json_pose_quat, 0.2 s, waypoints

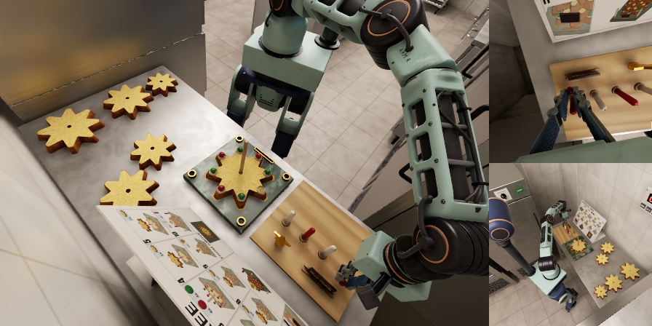R 597 391 66, 1 0 -100, -25 -97 0, 15. Base. Camera 781 153 608, -55 -14 -82, -40 91 11
{"arm": {"position": [0.597, 0.391, 0.066], "rotation": [0.002, -0.992, 0.124, -0.003], "gripper": 0.015}, "base": [0.000, 0.000, 0.000]}

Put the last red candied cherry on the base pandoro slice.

{"arm": {"position": [0.597, 0.376, 0.103], "rotation": [0.002, -0.995, 0.098, -0.003], "gripper": 0.014}}
